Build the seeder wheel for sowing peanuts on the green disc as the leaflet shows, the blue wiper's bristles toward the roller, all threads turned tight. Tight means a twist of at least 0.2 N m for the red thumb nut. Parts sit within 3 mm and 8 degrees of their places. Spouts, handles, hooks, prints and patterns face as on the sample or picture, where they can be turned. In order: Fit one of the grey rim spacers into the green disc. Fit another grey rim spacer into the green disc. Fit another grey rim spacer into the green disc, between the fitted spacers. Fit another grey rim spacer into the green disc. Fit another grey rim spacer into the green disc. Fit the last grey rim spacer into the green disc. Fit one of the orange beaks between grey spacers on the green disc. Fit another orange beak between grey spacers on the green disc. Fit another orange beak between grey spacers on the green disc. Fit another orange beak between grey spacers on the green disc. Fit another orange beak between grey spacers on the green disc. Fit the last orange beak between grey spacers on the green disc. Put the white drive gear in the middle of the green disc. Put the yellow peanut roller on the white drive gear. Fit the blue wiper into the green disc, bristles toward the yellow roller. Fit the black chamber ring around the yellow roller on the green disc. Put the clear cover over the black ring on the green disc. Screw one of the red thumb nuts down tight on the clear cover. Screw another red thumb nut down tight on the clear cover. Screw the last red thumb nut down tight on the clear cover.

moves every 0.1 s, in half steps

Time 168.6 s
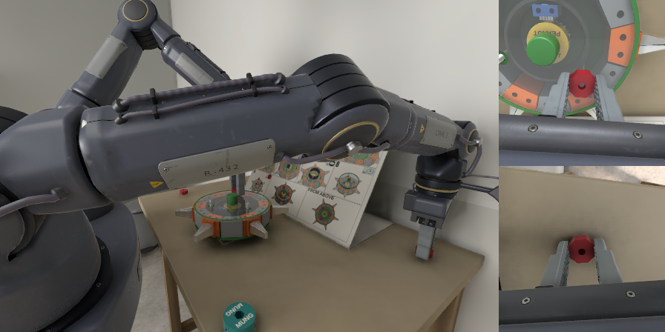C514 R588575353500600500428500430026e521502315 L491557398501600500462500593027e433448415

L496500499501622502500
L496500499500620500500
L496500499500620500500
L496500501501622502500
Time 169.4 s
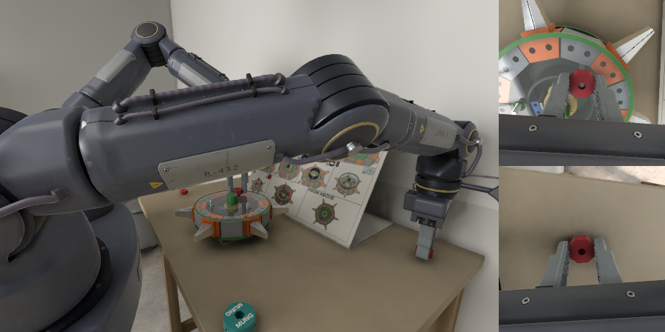C514 R588575353500600500428500430026e521502315 L491557397500600500599500517027e432457429

L496500501502622499500
L496500501500620500500
L496500501500622500500
L496500501500624500500
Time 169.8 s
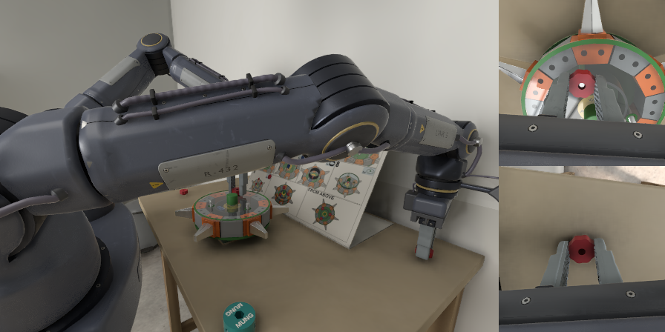C514 R588575353500600500428500430026e521502315 L491557397500600500575500433027e433462435

L496500501500612500500e503532530
L496500501500594500500
L498500501500566500500
L498500501500530500500
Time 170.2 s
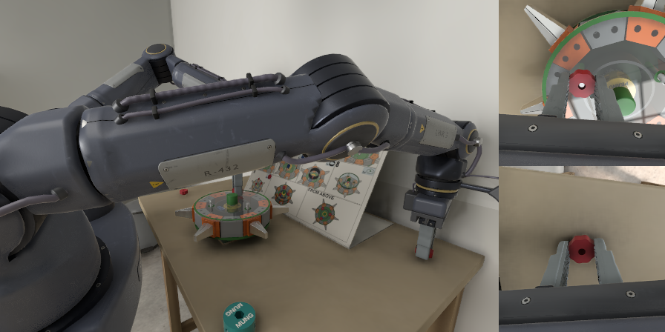C514 R588575353500600500428500430026e521502315 L491557398500600500515500401027e433467440

hold
hold
L496500501500498500512
hold
hold
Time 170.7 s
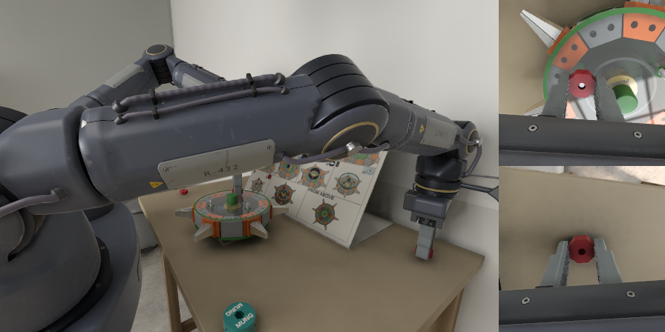C514 R588575353500600500428500430026e521502315 L491557398500600500512500401027e433467440

hold
hold
L499498498
L499498498500496500500
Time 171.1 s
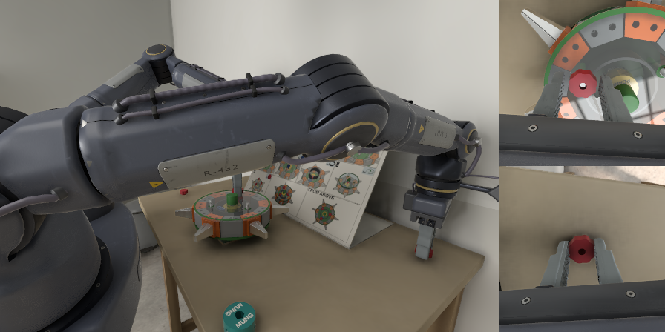C514 R588575353500600500428500430026e521502315 L491557398500600500513500401039e433467440

L497498499500468500500
L497498499500436500500
L497498499500408500500
L500498500499388498500
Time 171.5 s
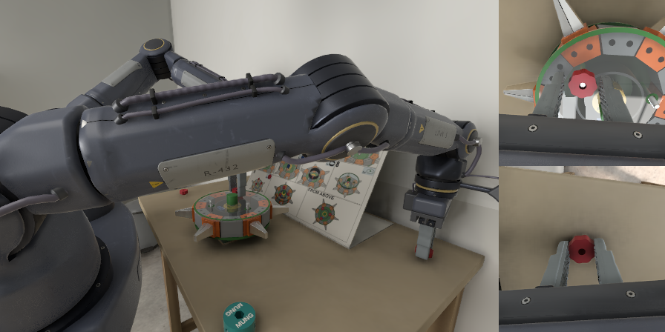C514 R588575353500600500428500430026e521502315 L491557398499600500560500420039e433464437

L498498501502380499500e501478477
L497498499500378500500
L497500499500378500500
L498500501500380500500
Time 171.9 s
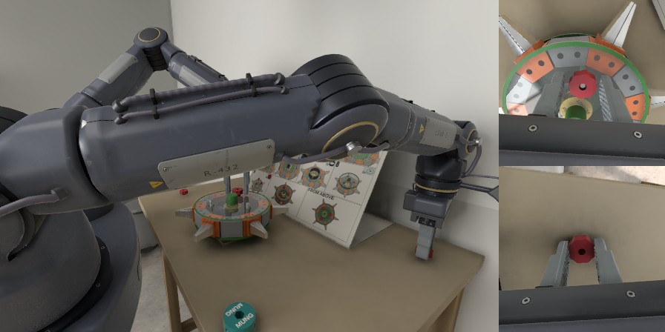C514 R588575353500600500428500430026e521502315 L491557398500600500600500497039e433459432

L497498499500382500500
L498498501500376500500
L497498499500378500500
L500498500500378500500
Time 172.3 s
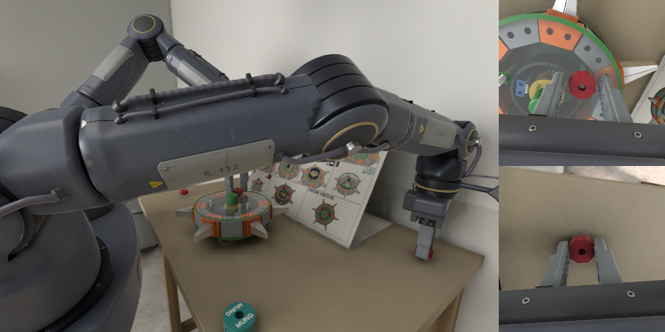C514 R588575353500600500428500430026e521502315 L491557398500600500565500576039e432453424

L498498501500380500500
L498500501500378500500
L497500499500378500500e505488471
L497498499500380500500
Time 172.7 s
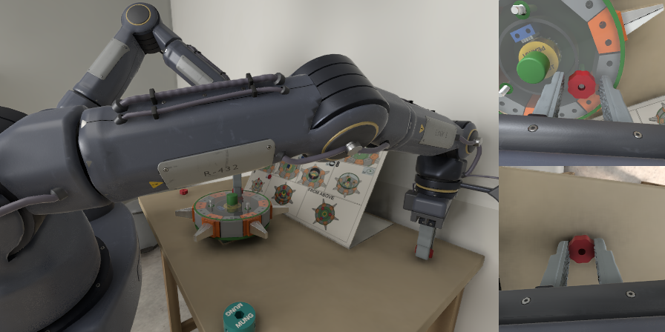C514 R588575353500600500428500430026e521502315 L491557398500600500481500598039e433450417

L498498501500380500500
L497498499500378500500
L497498499500378500500
L498498501500380500500
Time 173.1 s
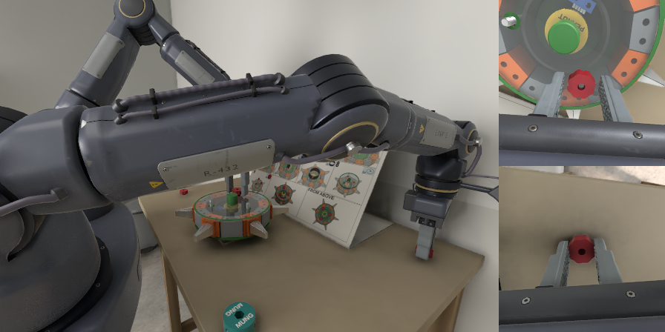C514 R588575353500600500428500430026e521502315 L491557397500600500411500546039e433447409

L498500501500380500500
L498500501500380500500
L497498499500378500500
L497498499500380500500e505496465
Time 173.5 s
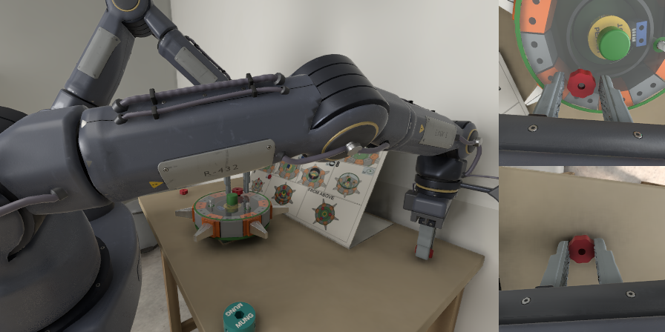C514 R588575353500600500428500430026e521502315 L491557397500600500408500460039e434445400

L498500501500396500500
L498500501500418500462
L498498501502452499500
hold
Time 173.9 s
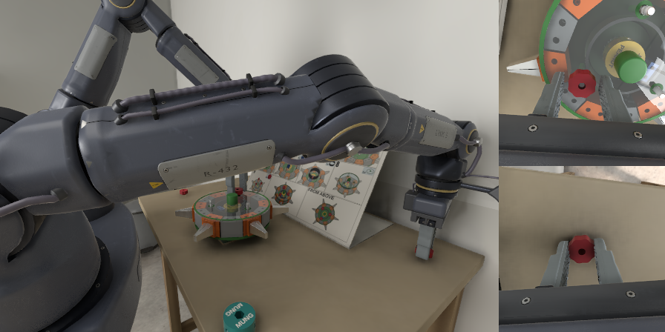C514 R588575353500600500428500430026e521502315 L491557398500600500439500421039e434444395

hold
hold
hold
L497500499500506500500
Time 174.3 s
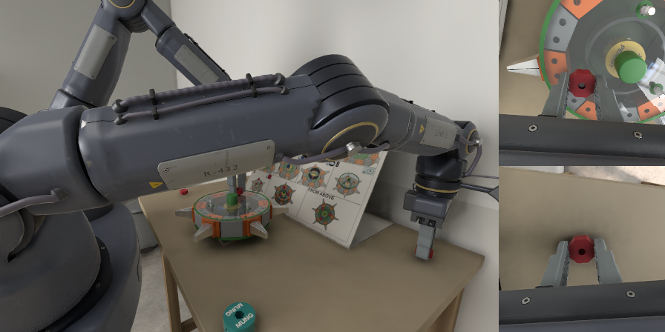C514 R588575353500600500428500430026e521502315 L491557398500600501438500422027e434444394

L497500499500532500500
L497500499500564500500
L497500499500592500500
L497500499498612501500
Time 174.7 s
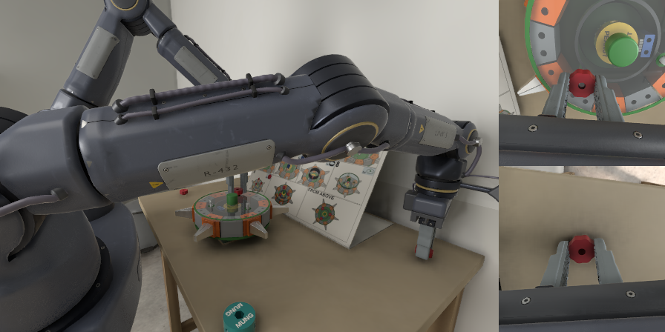C514 R588575353500600500428500430026e521502315 L491557398500600500407500463027e434444399

L497500499498622501500
L497500499500620500500
L496500499500620500500
L496500499498620501500
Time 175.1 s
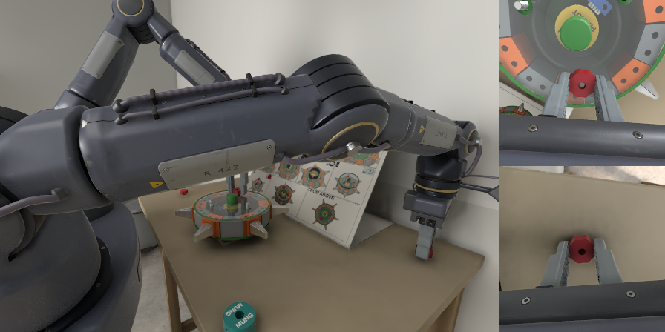C514 R588575353500600500428500430026e521502315 L491557398501600500413500549027e433446407

L496500499500622500500e501518548
L496500499500622500500
L496500499501622502500
L496500499501620502500
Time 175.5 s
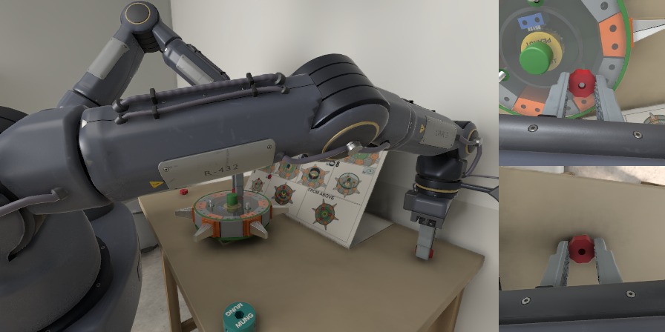C514 R588575353500600500428500431026e521502315 L492557398500600500474500596027e433449416

L496500499501620502500
L494500500501622502500
L494500500501622502500
L494500502500622500500
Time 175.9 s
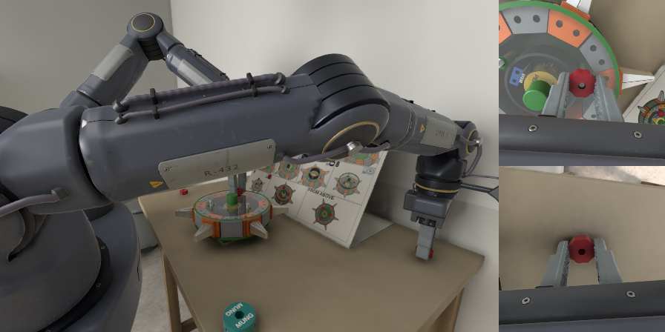C514 R588575353500600500428500430026e521502315 L491557397500600500566500575027e433453423

L494500502500622500500
L496500501500624500500
L496500501500622500500
L496500501502624499500e503530535
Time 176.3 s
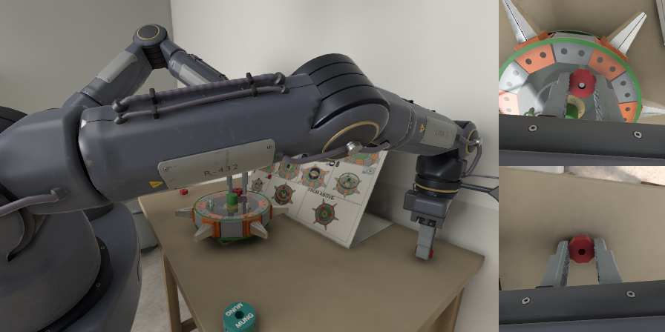C514 R588575353500600500428500430026e521502315 L491557397500600500600500494027e433457430

L496500501502622499500
L496500501500622500500
L496500501500620500500
L496500501500620500500
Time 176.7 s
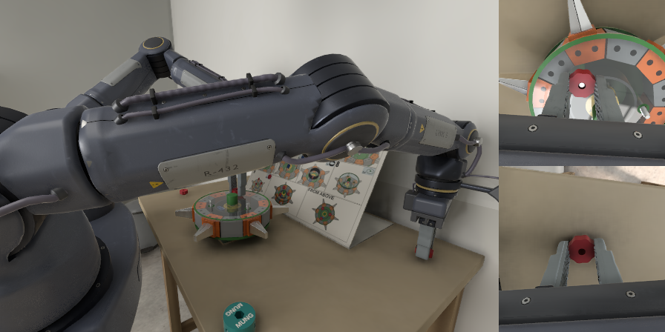C514 R588575353500600500428500430026e521502315 L491557397500600500558500419027e433463436

L498500501500604500500
L498500501500582500500
L498500501500548500500
L498500501500516500500
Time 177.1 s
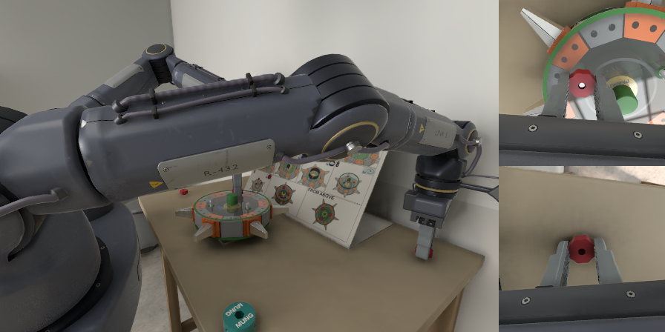C514 R588575353500600500428500430026e521502315 L491557397500600500513500401027e433467440

hold
hold
L498500501500500500512
hold
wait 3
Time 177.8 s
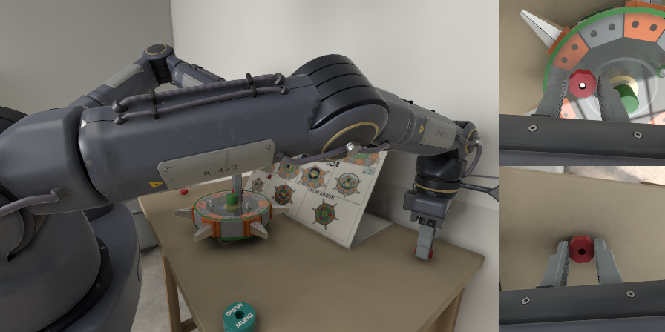C514 R588575353500600500428500430026e521502315 L491558398500600500512500401039e433467440

hold
L497498499500494500500
L497498499500468500500e502500499
L497498499500436500500
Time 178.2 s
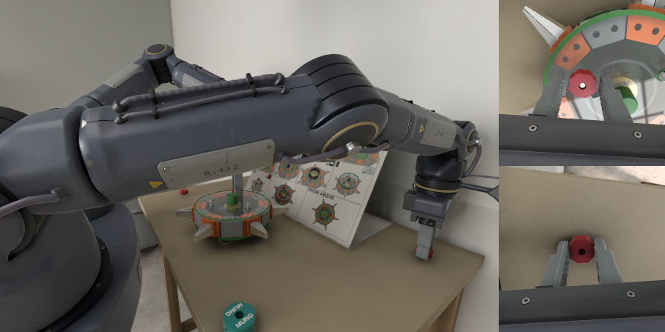C514 R588575353500600500428500430026e521502315 L491558398500600500522500402039e433467440

L498498501500408500500
L499498498502390499500
L497498499502382499500
L497498499499380498500
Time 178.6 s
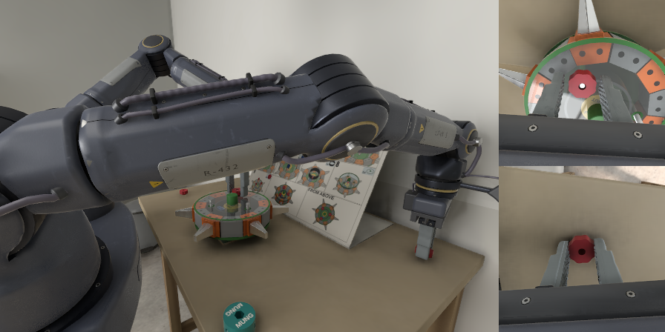C514 R588575353500600500428500430026e521502315 L491557398499600500583501444039e433461434

L498500501499378498500
L498498501500380500500e503482476
L497498499500380500500
L498498501500378500500
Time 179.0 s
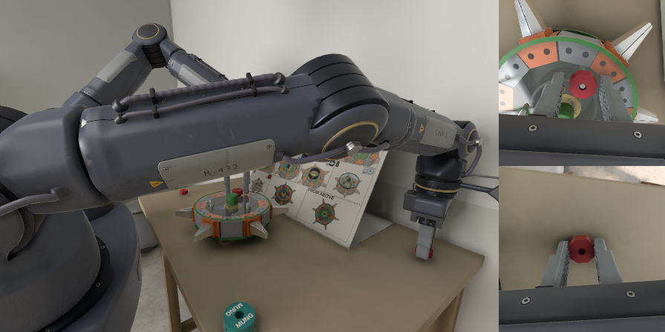C514 R588575353500600500428500430026e521502315 L491557398500600500595500530039e433456429

L497500499500378500500
L499500498500378500500
L497498499500378500500
L498498501500378500500
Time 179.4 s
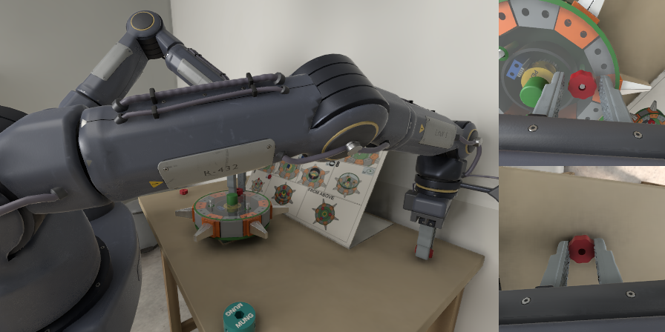C514 R588575353500600500428500430026e521502315 L491558398500600500536500593039e433452421

L498498501500380500500
L498498501500380500500
L498498501500376500500e503490470
L497498499500378500500
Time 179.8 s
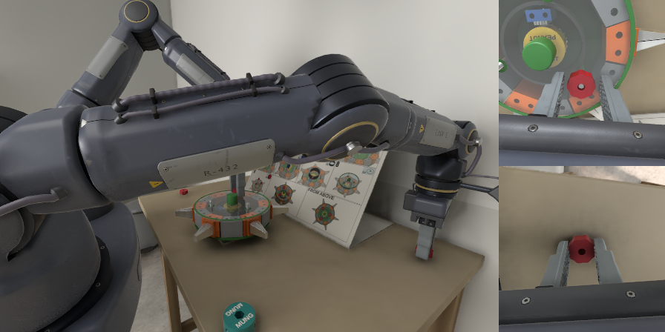C514 R588575353500600500428500430026e521502315 L491557398500600500450500586039e433448414

L498500501500378500500
L497498499500378500500
L497498499500378500500
L497498499500378500500
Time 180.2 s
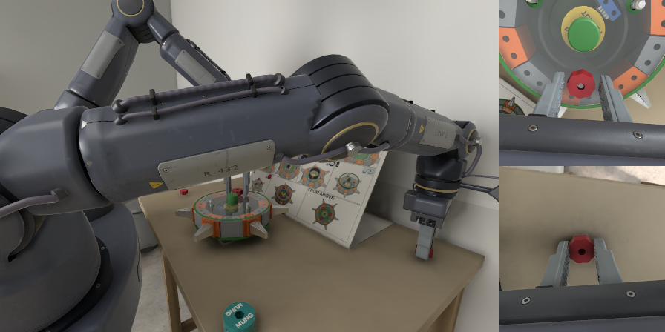C514 R588575353500600500428500430026e521502315 L491557397500600500401500514039e433446406

L498500501502380499500
L498500501502384499500
L498500501500400500500
L498498501500420500462e506498479
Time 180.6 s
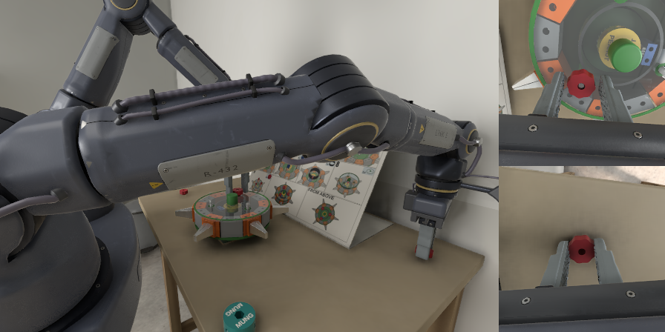C514 R588575353500600500428500430026e521502315 L491558398500600500423500436039e434444396

L498498501500454500500
L498498501499482498500
hold
hold
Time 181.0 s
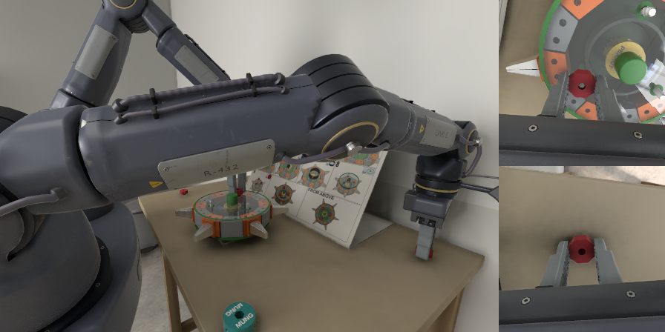C514 R588575353500600500428500430026e521502315 L491557398500600500439500421027e434444395

hold
L498500501500506500500
L497500499500532500500
L497500499500564500500
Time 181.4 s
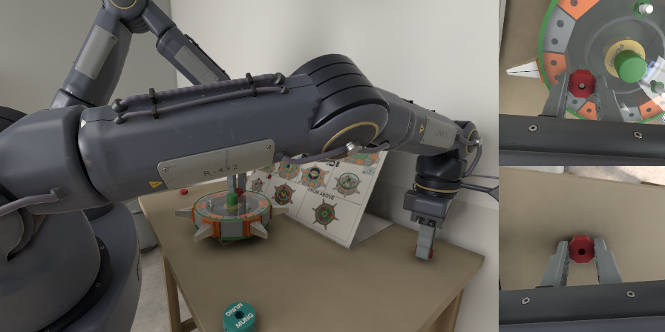C514 R588575353500600500428500430026e521502315 L491557398500600500432500427027e434444396

L497500499500594500500
L497500499500612500500
L496500499500620500500
L496500499500622500500
